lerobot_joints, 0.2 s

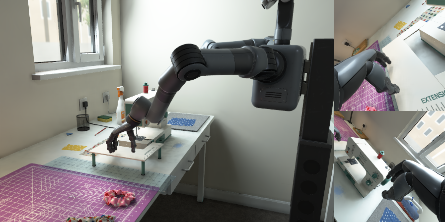R joints 70 98 -65 123 88 -39 20, 589 -250 380, 16 8 -98, 86 48 18, 39, tips 17 19 124, 26 74 125, 6 75 125, -13 40 67. L joints 73 74 -108 101 38 -39 91, 615 328 109, -5 1 -100, -97 -23 5, 72, tips 17 -2 124, 28 -91 125, 6 -91 124, -17 -91 121. Torso joints 697. Base. Camera -89 1225 549, 47 -85 -23, -88 -48 1
{"right_j1.pos": 69.9, "right_j2.pos": 98.0, "right_j3.pos": -65.2, "right_j4.pos": 123.0, "right_j5.pos": 88.2, "right_j6.pos": -38.6, "right_j7.pos": 19.6, "right_grip.pos": 40, "right_thumb_x.pos": 17.0, "right_thumb_y.pos": 19.2, "right_thumb_z.pos": 123.7, "right_index_x.pos": 26.0, "right_index_y.pos": 74.1, "right_index_z.pos": 125.1, "right_middle_x.pos": 5.6, "right_middle_y.pos": 74.5, "right_middle_z.pos": 124.6, "right_ring_x.pos": -13.1, "right_ring_y.pos": 40.5, "right_ring_z.pos": 66.8, "left_j1.pos": 72.7, "left_j2.pos": 74.4, "left_j3.pos": -107.8, "left_j4.pos": 101.3, "left_j5.pos": 38.2, "left_j6.pos": -38.8, "left_j7.pos": 91.3, "left_grip.pos": 75, "left_thumb_x.pos": 16.9, "left_thumb_y.pos": -2.4, "left_thumb_z.pos": 123.7, "left_index_x.pos": 27.6, "left_index_y.pos": -90.9, "left_index_z.pos": 124.5, "left_middle_x.pos": 5.6, "left_middle_y.pos": -90.8, "left_middle_z.pos": 124.4, "left_ring_x.pos": -16.6, "left_ring_y.pos": -91.1, "left_ring_z.pos": 121.0, "t1.pos": 696.7, "forward.pos": 0.0, "left.pos": 0.0, "turn_left.pos": 0.0}

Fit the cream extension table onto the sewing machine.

{"right_j1.pos": 69.7, "right_j2.pos": 97.9, "right_j3.pos": -65.4, "right_j4.pos": 123.0, "right_j5.pos": 87.9, "right_j6.pos": -38.3, "right_j7.pos": 19.7, "right_grip.pos": 40, "right_thumb_x.pos": 17.0, "right_thumb_y.pos": 19.3, "right_thumb_z.pos": 123.7, "right_index_x.pos": 26.1, "right_index_y.pos": 74.2, "right_index_z.pos": 125.1, "right_middle_x.pos": 5.6, "right_middle_y.pos": 74.3, "right_middle_z.pos": 124.6, "right_ring_x.pos": -13.1, "right_ring_y.pos": 40.5, "right_ring_z.pos": 66.9, "left_j1.pos": 70.5, "left_j2.pos": 74.1, "left_j3.pos": -107.6, "left_j4.pos": 95.0, "left_j5.pos": 37.0, "left_j6.pos": -33.5, "left_j7.pos": 90.8, "left_grip.pos": 75, "left_thumb_x.pos": 17.0, "left_thumb_y.pos": -2.5, "left_thumb_z.pos": 123.7, "left_index_x.pos": 27.7, "left_index_y.pos": -91.0, "left_index_z.pos": 124.5, "left_middle_x.pos": 5.6, "left_middle_y.pos": -90.5, "left_middle_z.pos": 124.3, "left_ring_x.pos": -16.7, "left_ring_y.pos": -90.9, "left_ring_z.pos": 121.0, "t1.pos": 699.0, "forward.pos": 0.0, "left.pos": 0.0, "turn_left.pos": 0.0}
